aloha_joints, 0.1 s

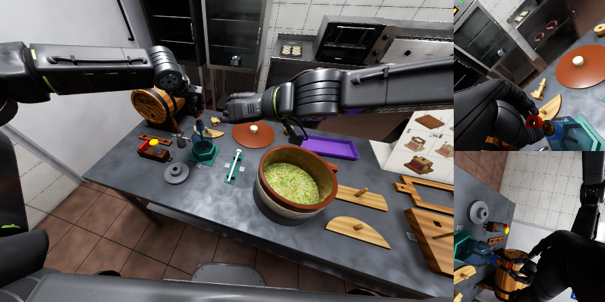R joints 132 41 -119 127 67 -16 -14, 469 4 307, 78 25 -58, -31 95 0, 36, tips 13 6 105, 13 73 106, 5 37 62, -8 33 55, -18 33 50. L joints 120 40 -117 101 82 -53 53, 583 134 235, 0 -1 -100, -97 23 0, 17, tips 13 -22 105, 20 -50 105, 5 -52 106, -8 -34 48, -18 -35 43. Torso joints 700. Base. Head 3 49. Camera 132 5 548, 66 4 -75, 6 -100 0
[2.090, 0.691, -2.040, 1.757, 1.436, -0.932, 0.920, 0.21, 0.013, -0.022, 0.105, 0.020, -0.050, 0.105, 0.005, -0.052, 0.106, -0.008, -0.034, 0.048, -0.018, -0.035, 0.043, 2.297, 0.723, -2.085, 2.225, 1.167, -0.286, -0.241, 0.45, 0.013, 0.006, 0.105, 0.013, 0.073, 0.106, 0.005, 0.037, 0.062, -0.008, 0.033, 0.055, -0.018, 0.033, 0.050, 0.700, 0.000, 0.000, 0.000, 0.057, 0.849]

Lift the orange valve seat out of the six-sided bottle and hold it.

[2.093, 0.692, -2.041, 1.758, 1.437, -0.933, 0.919, 0.02, 0.014, -0.034, 0.102, 0.019, -0.046, 0.104, 0.005, -0.044, 0.103, -0.008, -0.035, 0.048, -0.018, -0.035, 0.043, 2.297, 0.723, -2.085, 2.225, 1.167, -0.286, -0.240, 0.45, 0.013, 0.006, 0.105, 0.013, 0.072, 0.106, 0.005, 0.037, 0.062, -0.008, 0.034, 0.056, -0.018, 0.033, 0.051, 0.700, 0.000, 0.000, 0.000, 0.056, 0.846]
